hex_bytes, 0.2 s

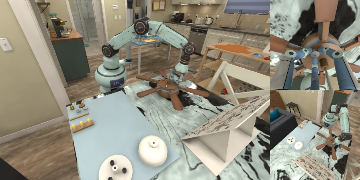R 316 474 794, -15 99 0, -88 -13 -47, 21, tips 0 -18 146, 15 9 146, -17 9 146. Base. Camera 574, 0 57 82, 100 0 0

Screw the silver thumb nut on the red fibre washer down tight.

8067F97F2801802D4DF5C8007F48048017F37FD813802806800800800
